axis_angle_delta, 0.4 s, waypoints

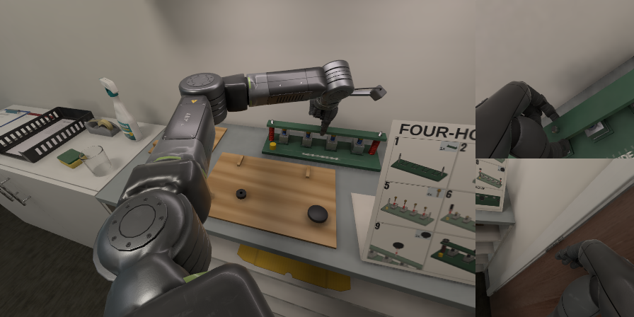R 348 -362 311, 0 0 -100, 100 0 0, 96, tips 15 -12 123, 21 106 124, 4 106 125, -13 107 122, -28 104 102. L 565 472 92, -2 4 -100, -71 -71 -1, 15, tips 15 -25 124, 16 -66 126, 7 -45 62, -10 -42 56, -22 -42 51. Base. Head 62 39. Camera 74 76 490, 31 69 -66, 88 -47 -7

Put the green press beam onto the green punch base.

right position: 0.0 0.0 0.0
left position: 0.0 0.2 0.2; rotation: -0.95 -0.26 0.16 0.5; gripper: 0.1; thumb: 0.3 -2.2 -0.6; index: 0.3 2.1 -0.7; middle: 0.0 0.0 0.0; ring: 0.0 0.0 0.0; little: 0.0 0.0 0.0
base: 0.0 0.0 0.0
head: -0.2 0.0
